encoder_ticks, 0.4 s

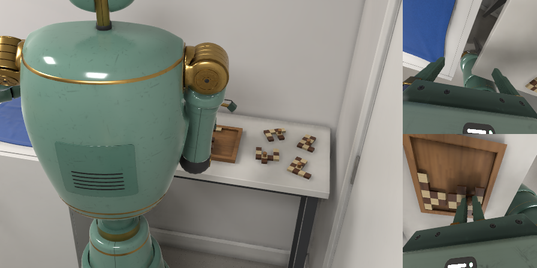R joints 6 -5 4 109 50 -142 128, 364 -242 51, 0 0 -100, -98 -21 0, 13. L joints 40 40 -64 110 85 -110 96, 366 185 73, 0 0 -100, 0 -100 0, 110. Torso joints 416. Base. Camera -1075 -247 1119, 81 1 -59, 3 -100 3
2113,1991,2096,3286,2621,430,3502,13,2499,2508,1319,3303,3014,792,3139,110,416,0,0,2048

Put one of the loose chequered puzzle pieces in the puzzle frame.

2095,1999,2102,3286,2605,464,3495,0,2499,2508,1319,3303,3013,793,3139,110,416,0,0,2048
